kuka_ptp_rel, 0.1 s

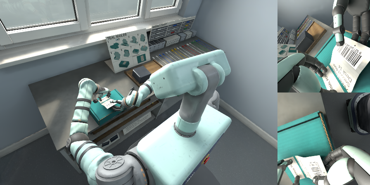R joints 80 41 -84 122 55 -79 -73, 478 9 827, 84 46 -27, -29 -2 -96, 18, tips 13 25 105, 18 57 105, 3 55 105. L joints 59 19 -27 78 92 -96 -18, 561 15 803, 7 0 -100, -5 100 0, 40, tips 12 -13 104, 18 -66 105, 3 -65 105. Torso joints 179. Base. Camera 44 280 1537, 44 -50 -75, -63 -76 14

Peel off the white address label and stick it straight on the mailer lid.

R: PTP_REL {A1 -0.08, A2 0.00, A3 -0.10, A4 0.98, A5 -0.02, A6 -0.98, A7 0.98}
R: GRIP(16.8)
L: GRIP(40.0)
